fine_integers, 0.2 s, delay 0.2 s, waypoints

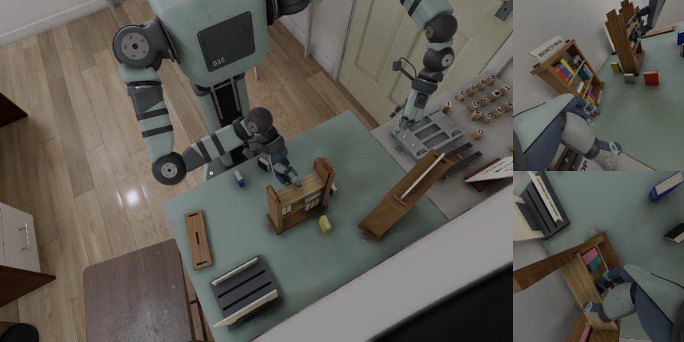R 481 1 167, 97 21 -13, -11 -8 -99, 19, tips 12 23 105, 20 55 105, 6 55 105, -9 33 53. L 442 366 143, -18 -25 -95, -81 58 0, 38, tips 13 -5 104, 13 -73 105, 5 -36 62, -8 -34 56. Base. Camera 747 -186 891, -44 14 -89, 46 88 -9
48139,120,16705,-14445,10946,-10367,1936,1237,2283,10457,1965,5469,10513,561,5489,10507,-852,3327,5314,44172,36599,14315,13062,-25427,2022,3760,1277,-469,10416,1252,-7340,10534,511,-3637,6246,-821,-3401,5558,0,0,0

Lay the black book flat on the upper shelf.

46850,175,16791,-14459,10999,-10308,1829,1239,2415,10426,1964,5500,10513,559,5564,10495,-852,3391,5490,44170,36542,14340,13101,-25441,1953,3848,1274,-415,10417,1255,-7358,10533,512,-3693,6178,-823,-3399,5468,5,96,5
